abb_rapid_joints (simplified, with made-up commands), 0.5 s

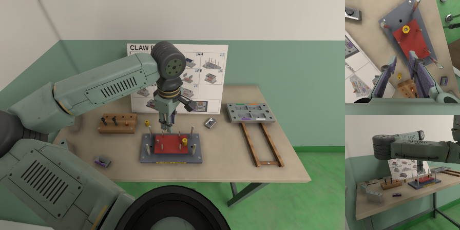R joints -68 98 72 131 72 98 55, 569 10 113, 0 0 -100, -86 50 0, 30. Torso joints 618. Base. Head 0 49. Camera 234 0 544, 66 0 -76, 0 -100 0
MoveAbsJ [-68.5,97.6,71.8,130.8,72.3,98.2,55.3], v10, fine, tool0;
g_MoveTo 29.8;
Set_torso [617.8];
Set_base [0.0,0.0,0.0];
Set_head [0.1,49.1];

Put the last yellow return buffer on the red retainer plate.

MoveAbsJ [-73.6,97.0,79.6,118.5,78.7,95.5,74.1], v300, fine, tool0;
Set_base [0.1,0.0,0.0];
